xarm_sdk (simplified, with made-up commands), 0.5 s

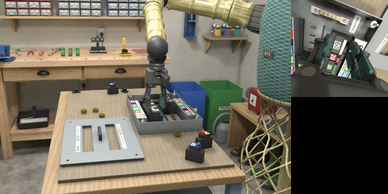R 626 -125 107, 0 0 -100, 100 -9 0, 48. Base. Camera 1054 1020 528, -30 -90 -31, -95 31 2
arm.set_servo_cartesian([625.8, -125.1, 106.9, 179.9, 0.2, 84.6])
arm.set_gripper_position(362)
base.move(0.0, 0.0, 0.0)

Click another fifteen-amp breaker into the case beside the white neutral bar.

arm.set_servo_cartesian([618.5, -51.9, 121.7, 179.8, 0.1, 116.6])
arm.set_gripper_position(366)
base.move(-0.1, 0.0, 0.0)
